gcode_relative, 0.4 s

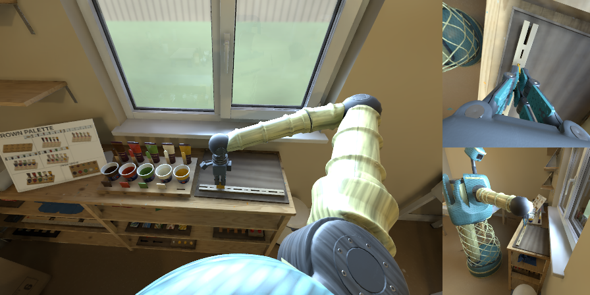R 515 -340 87, 0 0 -100, 74 -67 0, 4. Base. Head -37 42. Camera 118 -51 744, 60 -44 -67, -60 -80 0

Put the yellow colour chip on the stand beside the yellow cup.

G91 G1 X25.0 Y37.7 Z42.1 A-0.3 B0.2 C0.5 S0.0
